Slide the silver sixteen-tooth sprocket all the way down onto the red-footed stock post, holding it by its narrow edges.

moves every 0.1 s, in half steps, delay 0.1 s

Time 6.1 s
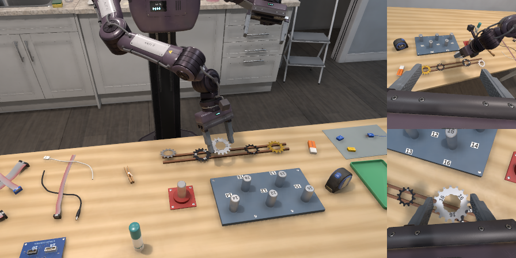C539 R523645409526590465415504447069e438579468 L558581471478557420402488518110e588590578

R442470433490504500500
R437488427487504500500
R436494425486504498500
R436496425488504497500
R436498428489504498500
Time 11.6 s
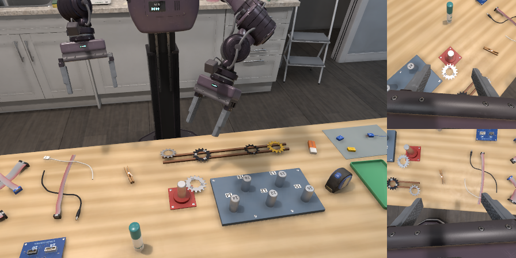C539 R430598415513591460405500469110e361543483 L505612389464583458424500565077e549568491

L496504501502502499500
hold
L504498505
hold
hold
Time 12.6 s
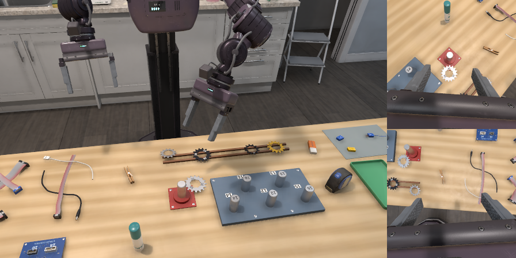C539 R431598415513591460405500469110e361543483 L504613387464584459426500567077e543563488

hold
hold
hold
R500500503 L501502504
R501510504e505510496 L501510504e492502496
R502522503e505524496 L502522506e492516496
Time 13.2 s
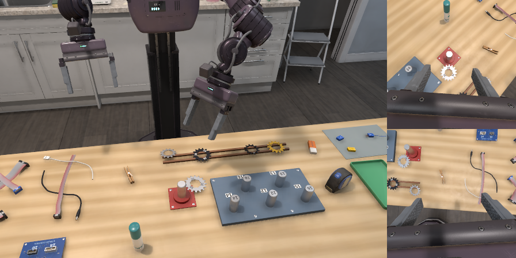C539 R431598415513591460405500469110e361543483 L504613388464584459426500567077e544565489

R502532503e505538494 L502532506e492530496
R501544502e504544495 L501544504e490538497
R501550502e502546496 L501552504e492542499
R500542503e503540498 L501542504e493536498
R501538504e505540496 L502536506e493534498
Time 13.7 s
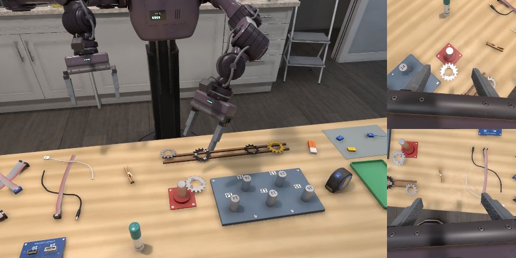C539 R431609415513591460405500469110e361553483 L504624388464584460426500567077e544574489

R502538503e505540496 L502536506e492536496
R502538503e505542496 L502540506e490538497
R502540503e504544495 L501542504e490538497
R501538502e504540495 L501538504e490534497
R501532502e505534496 L499532506e492530496
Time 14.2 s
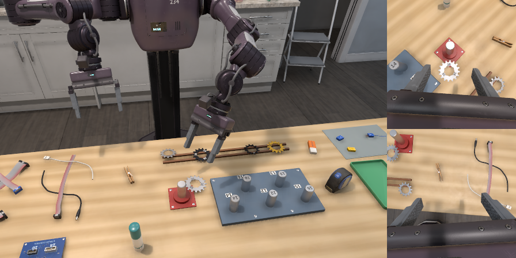C539 R431621415513591460405500469110e361565483 L504635388464584459426500567077e544586489

R501536504e505538496 L499536506e493534498
R501540504e505544496 L502540506e492538496
R501542502e504544495 L504542505e490540497
R501536502e504538495 L501536504e490534497
R502526503e505532496 L499526506e492526496
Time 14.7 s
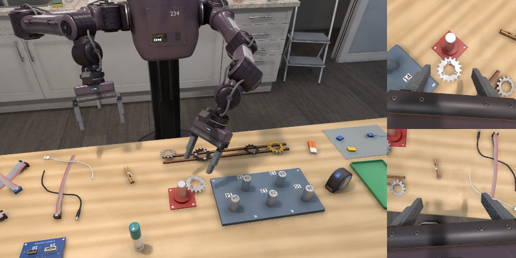C539 R431632415513591460405500469110e361576483 L504647388464584459426500567077e544597489

R501514504e505526496 L501514504e492518496
hold
hold
hold
hold
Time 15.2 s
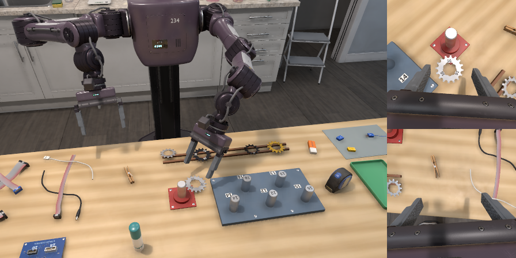C539 R431636415513591460405500469110e361581483 L504650388464584459426500567077e544601488

hold
L498510501
L495522496
L493534490
L492540489
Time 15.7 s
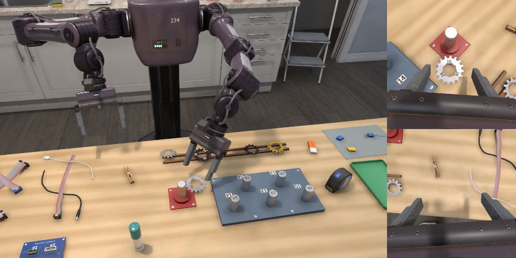C539 R431636415513591460405500469110e361581483 L503653387464584460426500567077e542602488

L495538494
L500528503
L502514506
hold
L500498507
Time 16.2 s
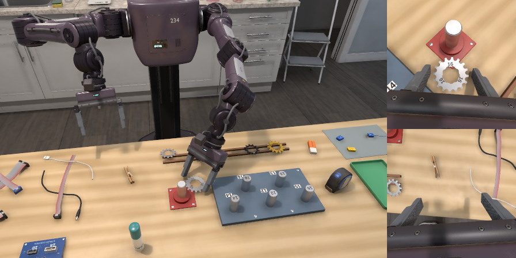C539 R431636415513591460405500469110e361581483 L502662385464584460426500567077e536602487

hold
R501498502
L500504507
L498508507500500500495
L498506507
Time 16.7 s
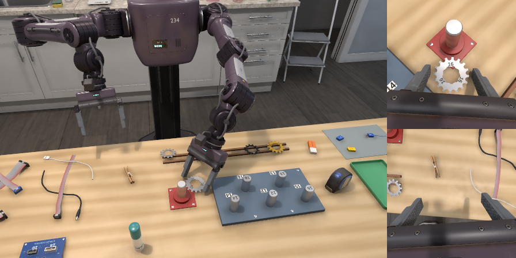C539 R431636415513591460405500469110e361581483 L502662385464584459426500567077e536602487

hold
hold
L502500509500500500495
hold
L500500507500500500495
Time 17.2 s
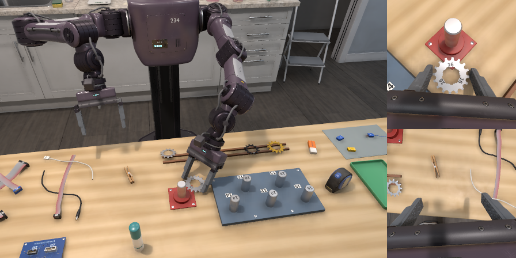C539 R431636415513591460405500469110e361581483 L502663385464584459426500567070e536602487

hold
hold
hold
L500488507
L502474506500498500500
L502454506498492501500
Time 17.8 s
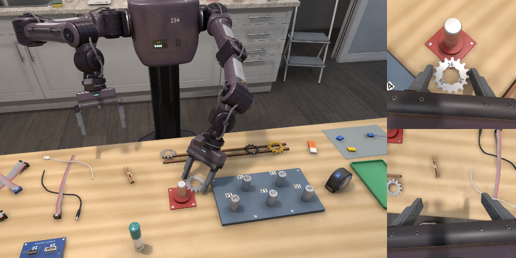C539 R431636415513591460405500469110e361581483 L501663385464584460426500567069e536602487

L503442508498484501500
L502438506497474502500
L498440501496468501500
L495446494496466501500
L489452486494466502500
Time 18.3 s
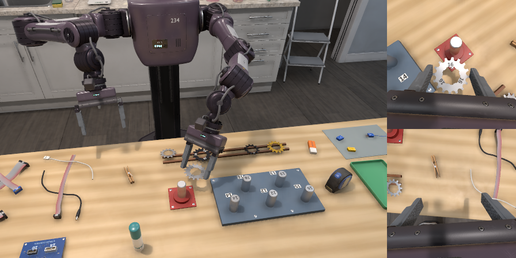C539 R431636415513591460405500469110e361581483 L502648385472583452414501552069e543603488

L482466476496466501500
L475480467496466501500
L471492462496468501500
L472504463496472501500
L481512474496480501500
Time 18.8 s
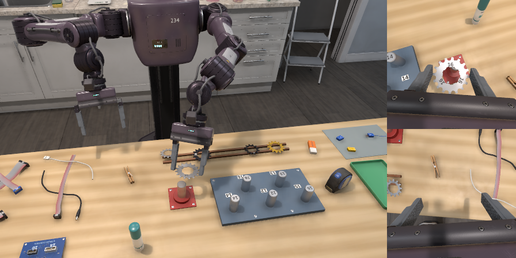C539 R431636415513591460405500469110e361581483 L496641376488581442402501522069e532597486

L492516489497490500500
L500510497
L502502503
L500500507500500500500
hold
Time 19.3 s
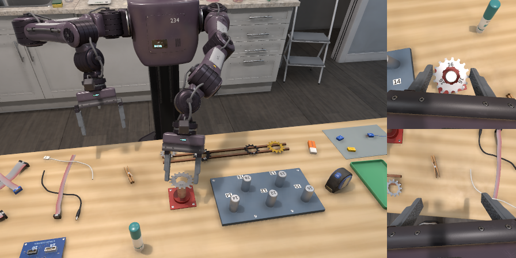C539 R431636415513591460405500469110e361581483 L493644371494580440401501512069e523595485

hold
L502508506
L502518506
L502526506500500503500
L502528506
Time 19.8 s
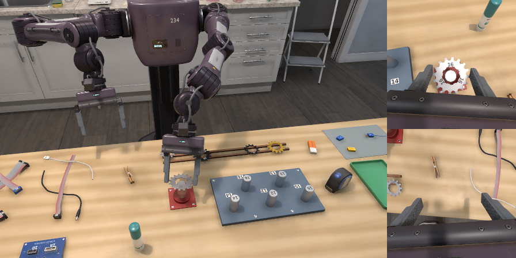C539 R431636415513591460405500469110e361581483 L493646371494580440401501512069e523596485

L503534508
L502538506
L502536506
L500532507
L503522508
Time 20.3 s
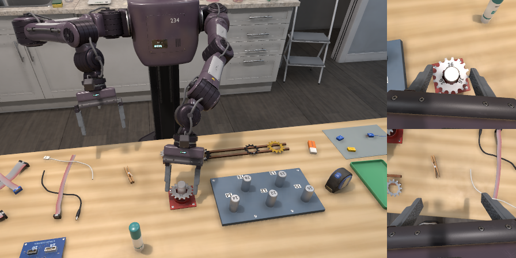C539 R431636415513591460405500469110e361581483 L493656371493580440401500512069e523601486

L503514508
hold
L500500507
hold
hold
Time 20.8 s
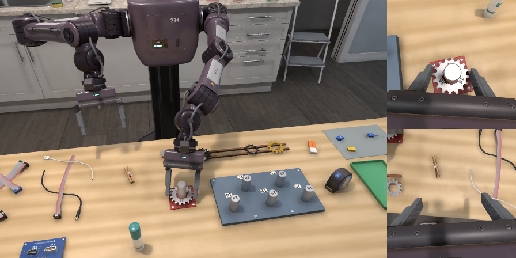C539 R431636415513591460405500469110e361581483 L493660371493580440401500512069e523603486

L502500506500500500519
hold
hold
hold
hold
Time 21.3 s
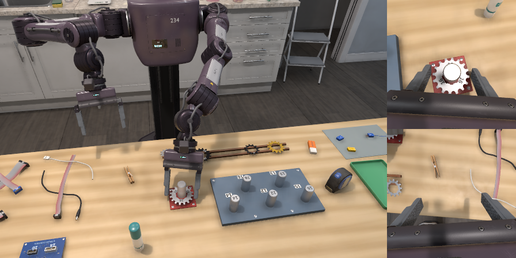C539 R431636415513591460405500469110e361581483 L493660371493580440401501512082e522603486

hold
L503486510
L504470512
L504450519
L506430528503500500500
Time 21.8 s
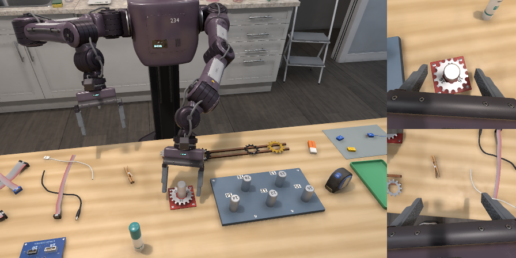C539 R431636415513591460405500469110e361581483 L493656372493580440401501512088e524602486

L508420544509500498522
L510420563517500500500
L513428573523500497500
L514438578526500498500
L507450565522500499500e486448498
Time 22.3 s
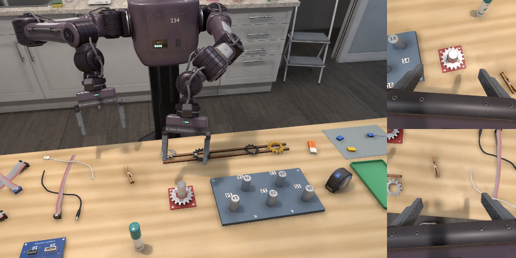C539 R431636415513591460405500469110e361581483 L495636386494587451401500512110e531596486

L504466545513500498500e497438502
L505478534509500498500e508432507
L511490524e508452504
hold
L502498506
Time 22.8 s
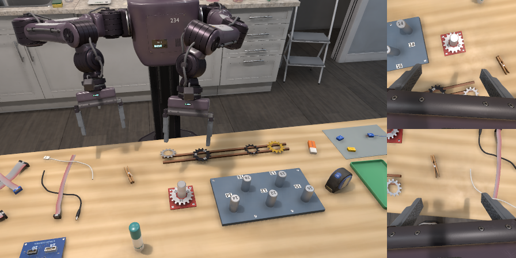C539 R431636415513591460405500469110e361581483 L497630395495591459401500512110e534582486

hold
hold
hold
hold
hold
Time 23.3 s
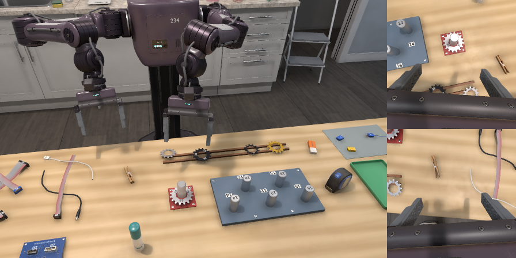C539 R431636415513591460405500469110e361581483 L497630395495591459401500512110e534581486

hold
hold
hold
hold
hold
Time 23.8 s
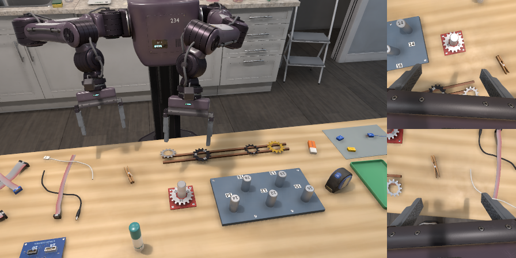C539 R431636415513591460405500469110e361581483 L497630395495591459401500512110e534581486

done
